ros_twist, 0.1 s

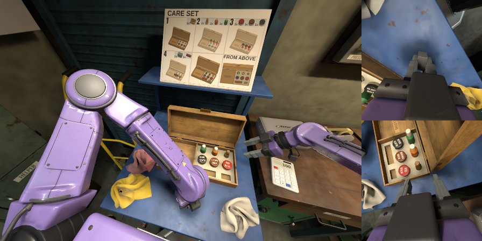R 517 -193 927, 6 64 -77, 100 -8 1, 58. L 259 26 845, 0 0 -100, -64 77 0, 23. Base. Camera 129 22 1412, 70 20 -69, 27 -96 0

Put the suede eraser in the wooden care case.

right_twist: {linear: {x: 0.023, y: -0.026, z: -0.001}, angular: {x: 0.05, y: 0.01, z: -0.04}}
right_gripper: {position: 0.058}
left_twist: {linear: {x: 0.001, y: -0.001, z: 0.040}, angular: {x: 0.00, y: 0.01, z: 0.10}}
left_gripper: {position: 0.017}
cmd_vel: {linear: {x: 0.000, y: 0.000}, angular: {z: 0.00}}
